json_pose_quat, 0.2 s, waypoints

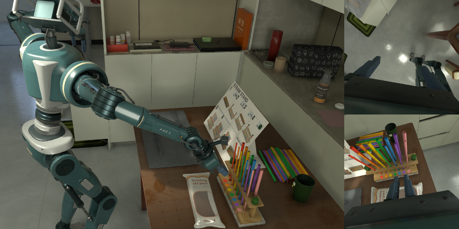R 304 -738 981, 55 -33 -76, -50 -87 1, 14. L 353 441 1096, 0 0 -100, 0 -100 0, 110. Base. Camera -463 -1267 1766, 58 63 -52, 75 -66 4
{"right": {"position": [0.304, -0.738, 0.981], "rotation": [0.093, 0.908, -0.242, 0.330], "gripper": 0.014}, "left": {"position": [0.353, 0.441, 1.096], "rotation": [0.000, -1.000, 0.000, 0.000], "gripper": 0.110}, "base": [0.000, 0.000, 0.000]}

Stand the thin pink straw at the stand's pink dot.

{"right": {"position": [0.287, -0.712, 1.014], "rotation": [0.089, 0.908, -0.242, 0.329]}}
